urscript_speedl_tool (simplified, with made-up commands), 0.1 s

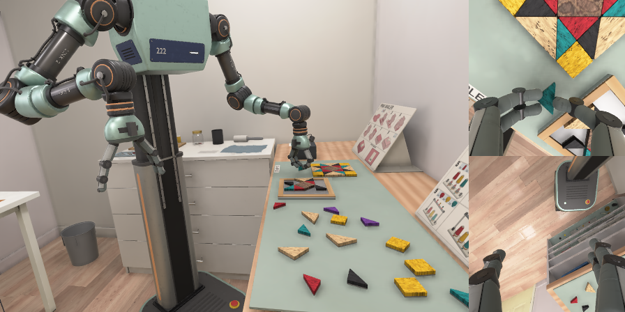R -263 178 615, 0 100 0, 66 0 75, 126, tips 0 -75 146, 12 74 147, -12 74 147. L 262 345 1105, 0 100 0, 51 0 -86, 14, tips 0 17 129, 12 -14 130, -12 -14 130. Base. Camera 390, -2 24 97, 100 8 0

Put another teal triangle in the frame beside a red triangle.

right: speedl(in_tool([0.000, 0.000, 0.000, 0.00, 0.00, 0.00]), a=5)
right: rq_move(0)
right: set_thumb([0.000, 0.000, 0.000])
right: set_index([0.000, 0.000, 0.000])
right: set_middle([0.000, 0.000, 0.000])
left: speedl(in_tool([-0.062, 0.192, 0.000, 0.00, 0.00, -0.07]), a=5)
left: rq_move(255)
left: set_thumb([0.000, 0.000, 0.000])
left: set_index([0.000, 0.000, 0.000])
left: set_middle([0.000, 0.000, 0.000])
set_base([0.000, 0.000, 0.00])
